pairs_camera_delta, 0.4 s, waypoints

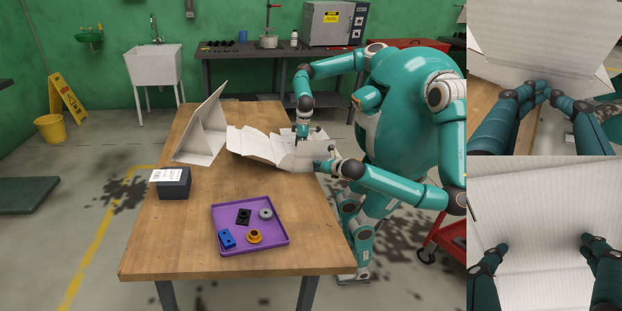R 312 -22 1282, 1 85 53, -4 53 -84, 116, tips 0 -67 145, 12 66 147, -12 66 147. L 355 38 1116, -15 -4 99, 98 -12 14, 0, tips 0 5 144, 12 -3 146, -12 -3 146. Base. Camera 1495, -2 -84 -54

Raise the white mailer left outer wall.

R: position x=+2 y=+10 z=+9 rotation rx=-0.8 ry=-0.1 rz=-0.3 grip=+5 thumb thumb_x=+0 thumb_y=-1 thumb_z=+3 index index_x=+0 index_y=+6 index_z=+1 middle middle_x=+0 middle_y=+8 middle_z=+0 | L: position x=-2 y=+8 z=-12 rotation rx=+0.2 ry=+0.0 rz=-0.1 grip=+9 thumb thumb_x=+0 thumb_y=+14 thumb_z=+5 index index_x=+0 index_y=-15 index_z=+5 middle middle_x=+0 middle_y=-16 middle_z=+5 | base forward=+0 left=+0 turn_left=+0.0
